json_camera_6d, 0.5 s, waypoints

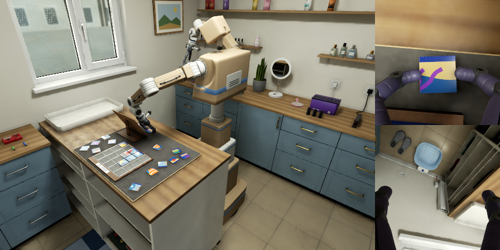R -7 -555 1942, -27 80 54, -32 45 -83, 126, tips 0 -74 146, 0 74 147. L -273 41 1655, 28 58 76, 82 27 -50, 43, tips 0 30 131, 0 -29 131. Base. Camera 1675, 0 -88 -47
{"right": {"position": [-0.007, -0.555, 1.942], "rotation": [0.906, 0.401, -0.135, -0.323, 0.448, -0.834], "gripper": 0.126, "thumb": [0.000, -0.074, 0.146], "index": [0.000, 0.074, 0.147]}, "left": {"position": [-0.273, 0.041, 1.655], "rotation": [0.501, -0.766, 0.403, 0.820, 0.270, -0.505], "gripper": 0.043, "thumb": [0.000, 0.030, 0.131], "index": [0.000, -0.029, 0.131]}, "base": [0.000, 0.000, 0.000]}

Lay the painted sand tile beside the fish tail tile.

{"right": {"position": [-0.007, -0.555, 1.942], "rotation": [0.906, 0.401, -0.135, -0.323, 0.448, -0.834], "gripper": 0.126, "thumb": [0.000, -0.074, 0.146], "index": [0.000, 0.074, 0.147]}, "left": {"position": [-0.265, 0.026, 1.635], "rotation": [0.550, -0.749, 0.370, 0.778, 0.297, -0.554], "gripper": 0.028, "thumb": [0.000, 0.023, 0.128], "index": [0.000, -0.020, 0.128]}, "base": [0.000, 0.000, 0.000]}
